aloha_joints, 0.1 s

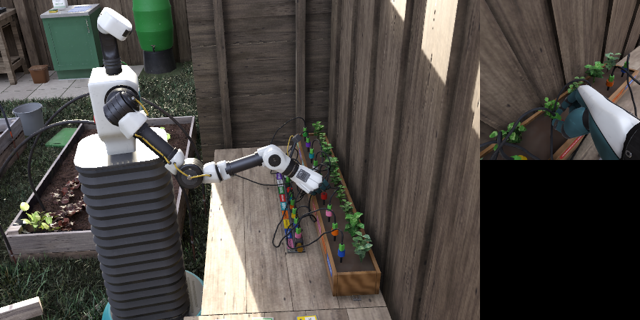R joints 36 15 69 -1 -52 78, 691 -392 157, 64 34 -69, 44 -90 -3, 1, tips 15 35 124, 16 58 125, 7 45 63, -10 43 56, -22 42 51. Torso joints 420. Base. Camera 169 -1809 1066, 13 87 -47, 98 -18 -6
[0.627, 0.269, 1.206, -0.025, -0.905, 1.365, 0.01, 0.015, 0.035, 0.124, 0.016, 0.058, 0.125, 0.007, 0.045, 0.063, -0.010, 0.043, 0.056, -0.022, 0.042, 0.051, 0.420, 0.000, 0.000, 0.000]

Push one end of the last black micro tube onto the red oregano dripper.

[0.617, 0.276, 1.205, 0.005, -0.889, 1.378, 0.00, 0.017, 0.047, 0.121, 0.018, 0.047, 0.121, 0.007, 0.045, 0.063, -0.011, 0.042, 0.056, -0.021, 0.041, 0.051, 0.420, 0.000, 0.000, 0.000]
